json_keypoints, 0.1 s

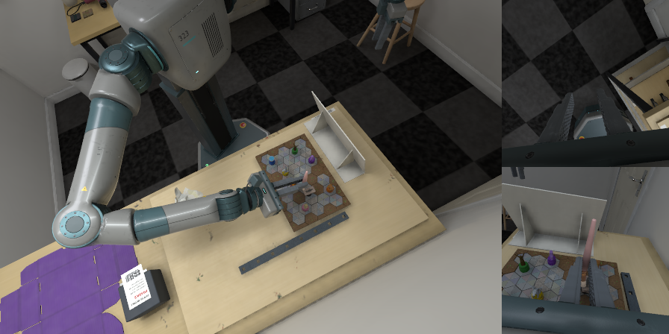R 620 -141 988, 40 80 -45, 90 -44 1, 12. L 519 537 977, 1 -1 -100, 64 -77 1, 42. Base. Camera 720 -365 1700, -34 22 -91, 77 63 -14
{"right": {"points": [572.3, -237.0, 1042.8, 605.9, -134.2, 988.3, 634.2, -148.2, 988.5]}, "left": {"points": [518.4, 537.8, 1097.1, 539.0, 513.0, 977.4, 499.1, 561.0, 976.9]}, "base": [0.0, 0.0, 0.000]}

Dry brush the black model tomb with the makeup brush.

{"right": {"points": [578.6, -235.0, 1039.8, 617.2, -134.8, 985.4, 635.5, -143.8, 985.5]}, "left": {"points": [518.6, 537.9, 1097.0, 539.3, 513.1, 977.3, 499.3, 561.0, 976.7]}}
